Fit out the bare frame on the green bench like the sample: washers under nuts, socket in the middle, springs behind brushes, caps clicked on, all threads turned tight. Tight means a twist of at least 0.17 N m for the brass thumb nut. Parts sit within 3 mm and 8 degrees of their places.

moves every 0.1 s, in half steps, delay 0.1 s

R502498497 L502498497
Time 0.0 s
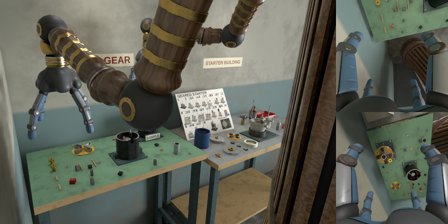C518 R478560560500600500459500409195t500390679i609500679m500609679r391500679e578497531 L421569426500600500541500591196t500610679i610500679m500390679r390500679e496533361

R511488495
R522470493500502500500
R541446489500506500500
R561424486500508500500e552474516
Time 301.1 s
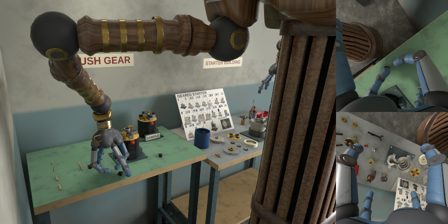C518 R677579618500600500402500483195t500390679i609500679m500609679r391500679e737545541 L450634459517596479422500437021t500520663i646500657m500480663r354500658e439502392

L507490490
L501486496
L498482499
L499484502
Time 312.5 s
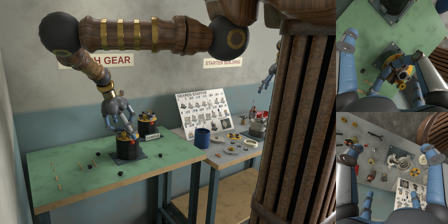C518 R677579618500600500402500483195t500390679i609500679m500609679r391500679e737545541 L452610516529594519579466551012t500515662i621500675m500484663r378500674e436501408

L485438494499500502500t500508500i516500490r481500488e502458497
L466436489498498503500t500502500i514500490m500496500r485500489e503456495
L438480482490494510500i511500491r490500492
L412534476483488518500i509500493r495500496
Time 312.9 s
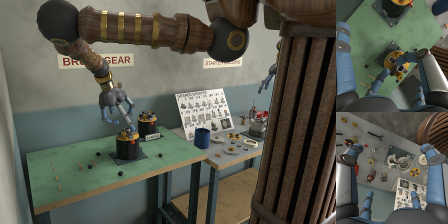C518 R677579618500600500402500483195t500390679i609500679m500609679r391500679e737546541 L449598515527595518579467551030t500525663i637500665m500476663r359500662e436493406

L405570476480486523500
L409582477479486527500r495500496e492506558
L427588479482486526500e493512560
L445584484487488523500e494520554
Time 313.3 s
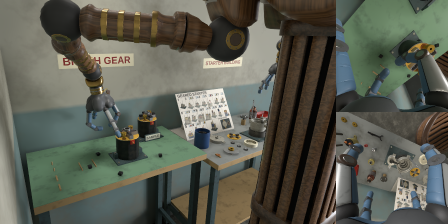C518 R677579618500600500402500483195t500390679i609500679m500609679r391500679e737545541 L429611510512599506577487562028t500524663i646500658m500476663r355500659e435492414

L469568489491494516500r499500499
L487550494
L496534495
L499518497
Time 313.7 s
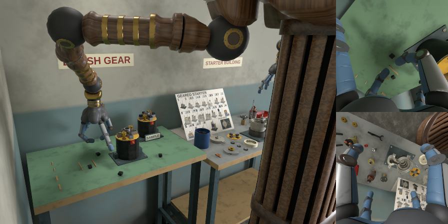C518 R677579618500600500402500483195t500390679i609500679m500609679r391500679e737545540 L420625508501600500575499567028t500524663i646500658m500476663r356500659e435498422

hold
hold
L501500498
hold
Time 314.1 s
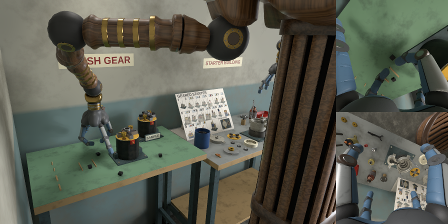C518 R677579618500600500402500483195t500390679i609500679m500609679r391500679e737545540 L420628508500600500575500566028t500524663i646500658m500476663r356500659e434499422

hold
hold
L499514497
L501530498
L501546498e500528517
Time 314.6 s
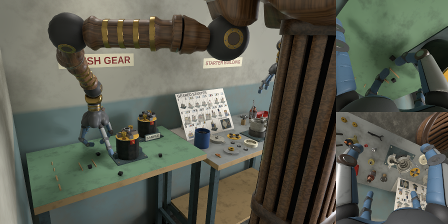C518 R677579618500600500402500483195t500390679i609500679m500609679r391500679e737545540 L420630508500600500575500566028t500524663i646500658m500476663r356500659e434500422

L500552500
L499544497501498503500
L499528497t500497500m500503500
L499510497t500495500m500505500
